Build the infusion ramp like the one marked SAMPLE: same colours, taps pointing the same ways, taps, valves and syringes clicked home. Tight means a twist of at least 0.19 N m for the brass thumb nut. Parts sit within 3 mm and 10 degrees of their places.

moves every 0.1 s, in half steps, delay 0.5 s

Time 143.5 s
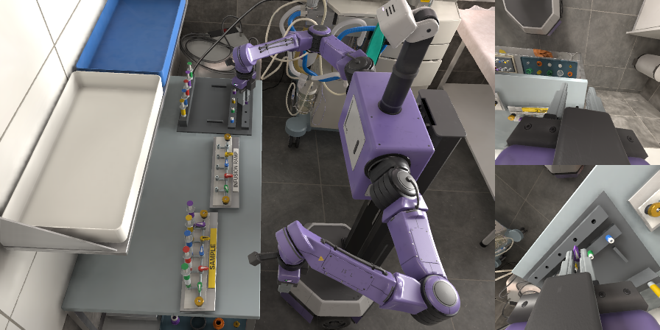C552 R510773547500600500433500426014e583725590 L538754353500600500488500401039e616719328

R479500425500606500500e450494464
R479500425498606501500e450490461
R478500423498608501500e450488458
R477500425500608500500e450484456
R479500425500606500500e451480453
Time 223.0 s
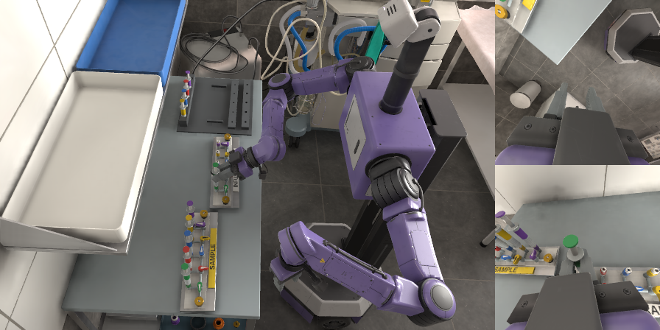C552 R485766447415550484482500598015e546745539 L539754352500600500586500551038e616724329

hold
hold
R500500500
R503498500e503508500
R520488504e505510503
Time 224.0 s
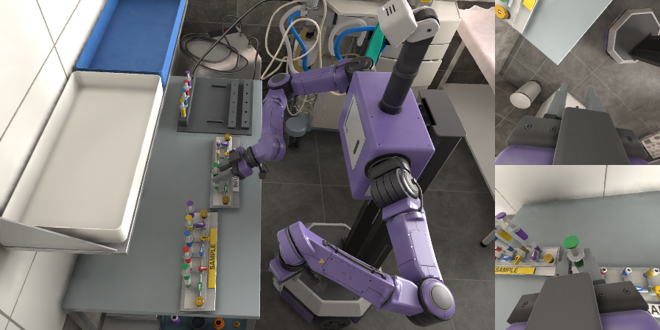C552 R485765447415550484482500598027e546745539 L539754352500600500586500551038e616724329

R479504625e542480609
R463510631500506500500e551474610
R460514631500506500500
R459512629501506502500
R459514626501506502500
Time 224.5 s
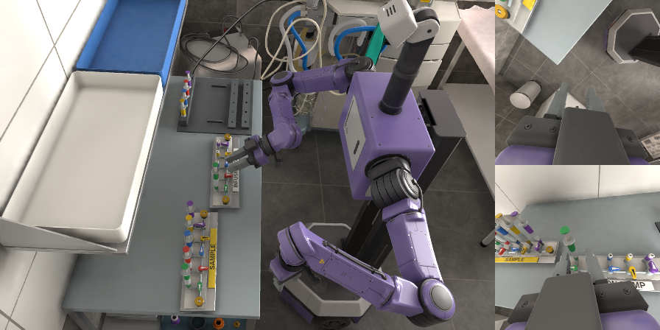C552 R498758456415550484482501598032e549747545 L539754352500600500586500551038e616724329

R459514626500506500500
R459514626500506500500e569466570
R460514628500506500500e570466561
R460514628500506500500e566468551
R460514628500506500500e561466542
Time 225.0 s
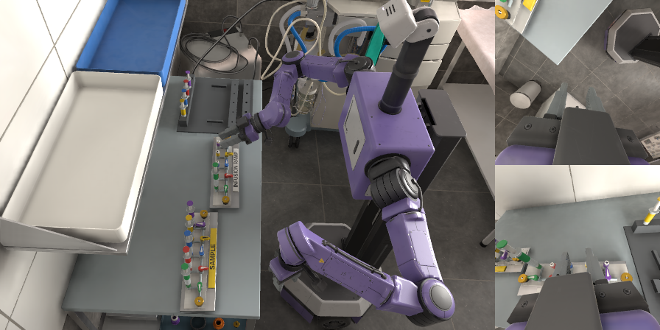C552 R490760485414550488486500599032e560741569 L539754352500600500586500551038e616724329

R459514626500506500500e557474535
R459514626
R459514626502506499500
R460512628
R460512628500506500500
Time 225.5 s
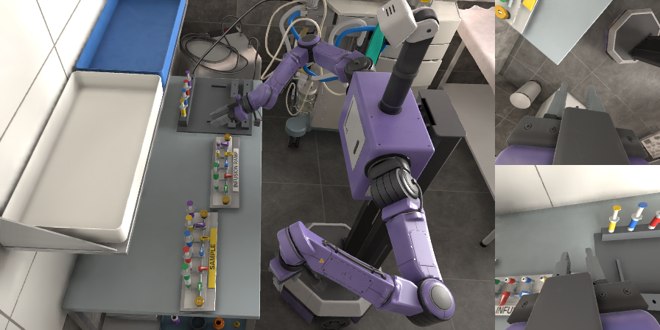C552 R480763513414550492491500600032e575733585 L539754352500600500586500551038e616724329

R459514626500506500500
R457518618500506500500
R454518602
R450522568
R451526532500502500500
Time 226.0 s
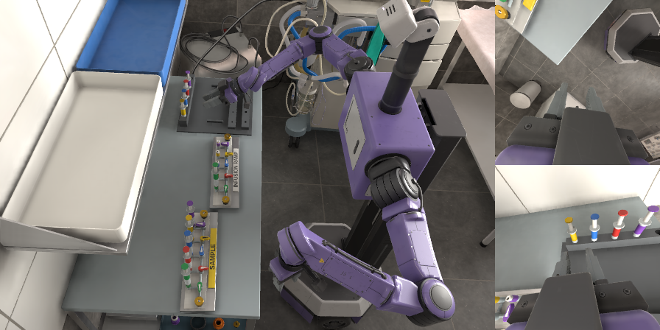C552 R471766542414550495494500600032e586727591 L539754352500600500586500551038e616724329

R466518506
R483510499
hold
hold
hold
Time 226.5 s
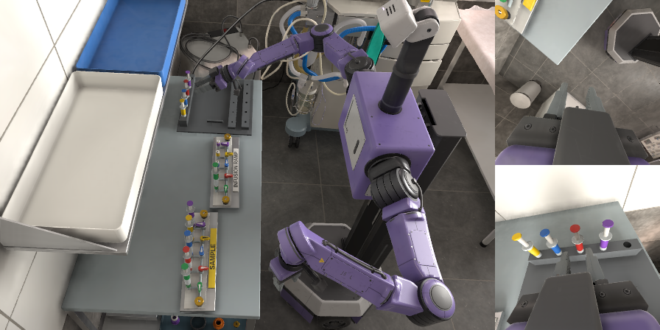C552 R461770564414550498497500600032e587725592 L539754352500600500586500551038e616724329

hold
R489506499
R480514499
R472518498
R470518499e476520484
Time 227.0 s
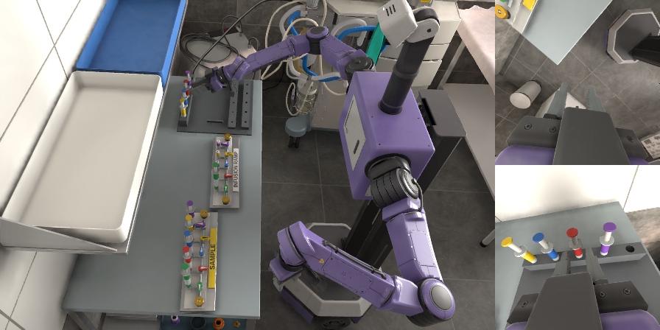C552 R457772564414550498498500600032e583727590 L539754352500600500586500551038e616724329

R472516501
R476516500
R483508499
R492504499501500502500
hold
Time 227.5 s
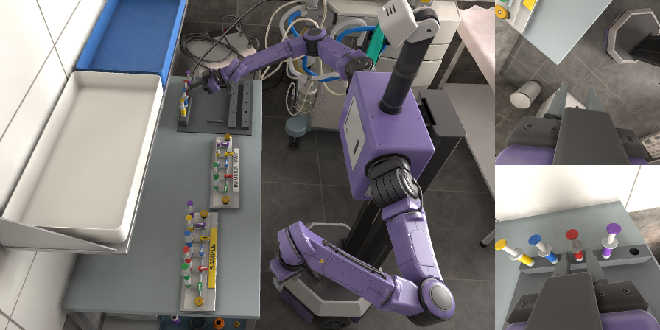C552 R454774564414550498498500600032e580728589 L539754352500600500586500551038e616724329

R500500500500500500468
hold
hold
hold
R500496500
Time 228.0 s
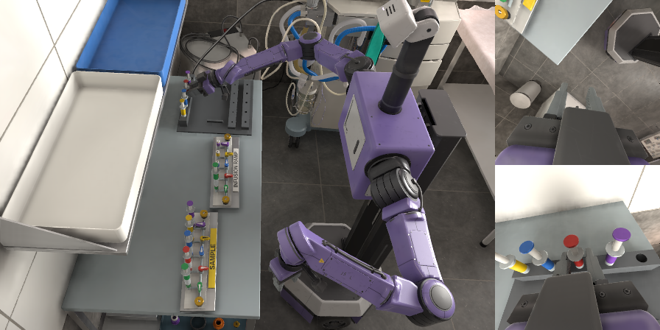C552 R449777564413550498498500600032e576731586 L539754352500600500586500551038e616724329

R500482500
R501464502
R501448502
R506436500
R528428499
R554424492500498500500
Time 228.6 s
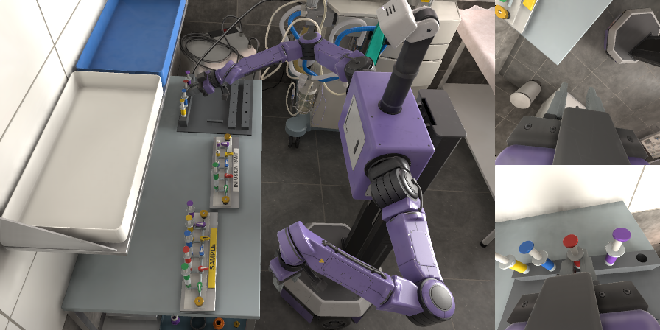C552 R449777564414550498498500600015e576731586 L539754352500600500586500551038e616724329

R571440462500496500500
R571462427500494500500
R557484392500492500500
R541496377
R530502370500494500500e473522487
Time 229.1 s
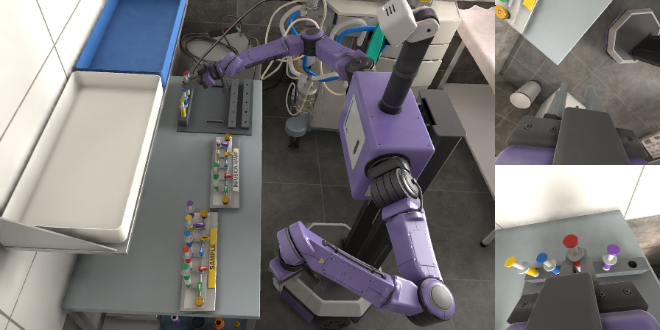C552 R451766564414550498498500600015e578726588 L539754352500600500586500551038e616724329

R528504369500494500500
R530502370498494501500
R531500372498494501500
R531502372500494500500
R528502371500494500500
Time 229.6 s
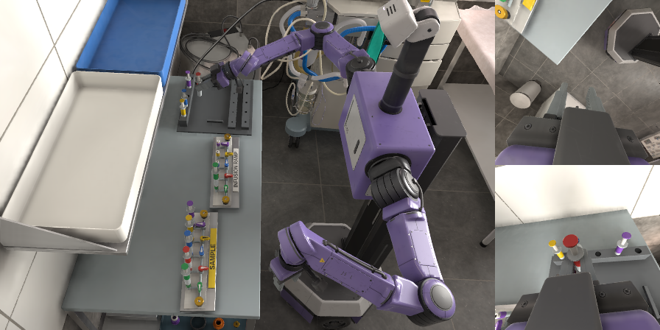C552 R465757548414550495494500600015e585723592 L539754352500600500586500551038e616724329

R528502371500494500500e437534449
R528502371500494500500
R530500373500494500500
R531500372500494500500
R531500372500494500500e437532419
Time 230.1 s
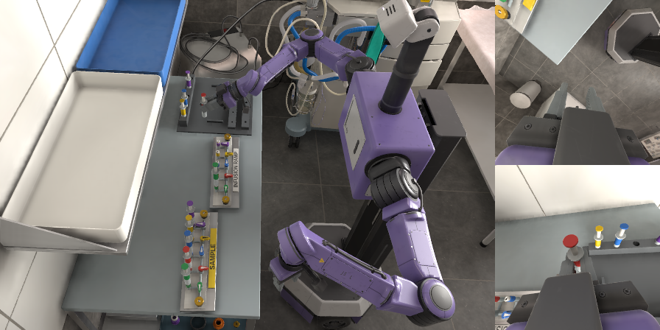C552 R471758519414550491490500599015e575728586 L539754352500600500586500551038e616724329

R530502370500494500500
R530502373
R528504380500496500500
R523518408500496500500
R515532441e487524455
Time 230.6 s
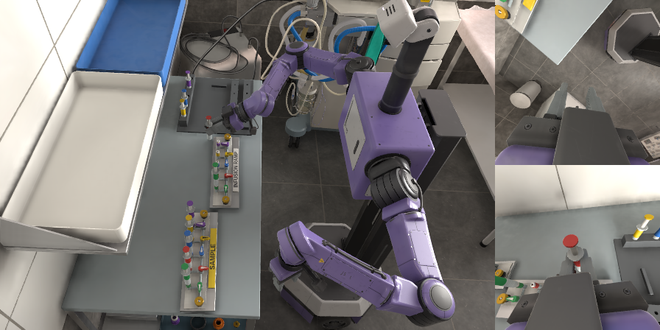C552 R478758490414550488486500599015e561734573 L539754352500600500586500551038e616724329

R507530475
hold
hold
hold
hold
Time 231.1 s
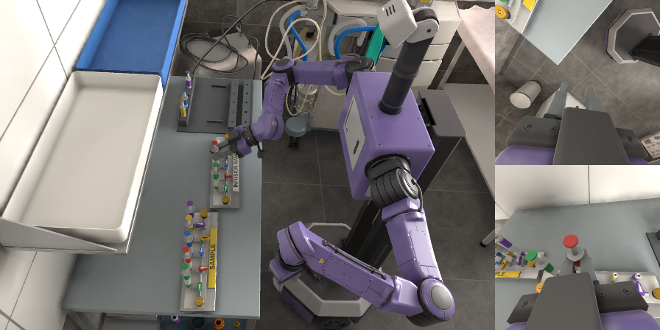C552 R484759463415550485482500598015e549740553 L539754352500600500586500551038e616724329

R500502500
R498506501
R498514501
R500518500
R500514500
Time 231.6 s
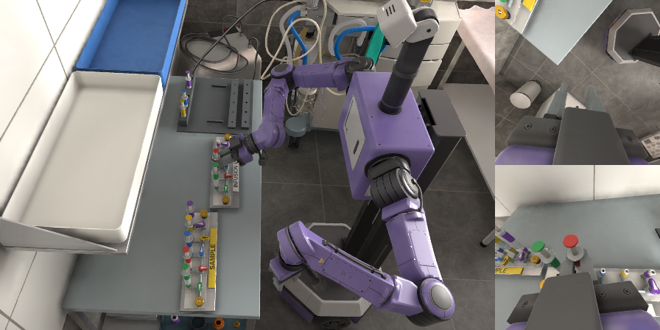C552 R485763460415550484482500598015e549743551 L539754352500600500586500551038e616724329

hold
R500502500499500498500
hold
hold
R497520500500500497500
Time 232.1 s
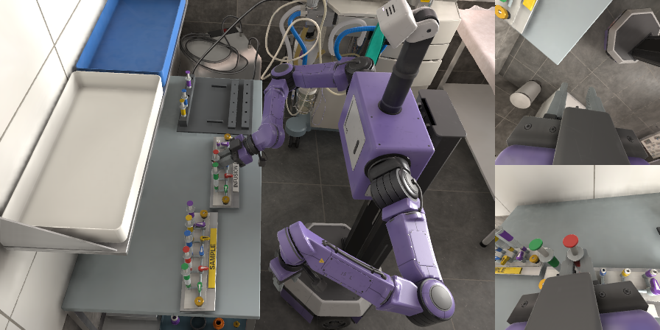C552 R485765460415550484482500598015e549743551 L539754352500600500586500551038e616724329

R494534500500500494500
R493536498
R492536499
hold
hold
